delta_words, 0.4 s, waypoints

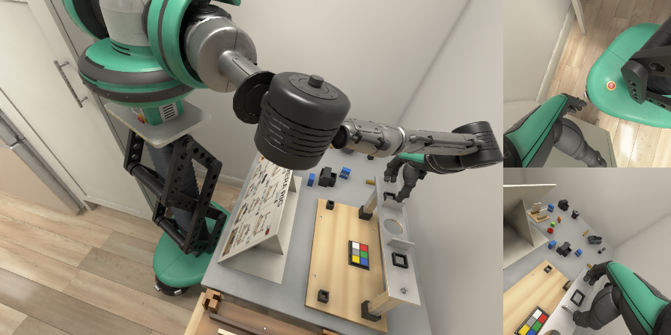R 379 443 371, -2 99 -12, 17 12 98, 58, tips 15 10 125, 24 83 126, 7 83 125, -10 41 64, -21 39 58. L -418 967 857, -46 76 -45, -65 -64 -41, 96, tips 15 12 123, 21 -106 124, 4 -106 125, -13 -107 122, -28 -104 102. Base. Camera 1484, 2 72 70, 100 -3 0

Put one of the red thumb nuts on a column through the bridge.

R left 4 away 39 ccw 18 tipleft 1 close 9t500503500i500497500m499498500r500499502l500500501 L right 0t500500500i500500500m500500500
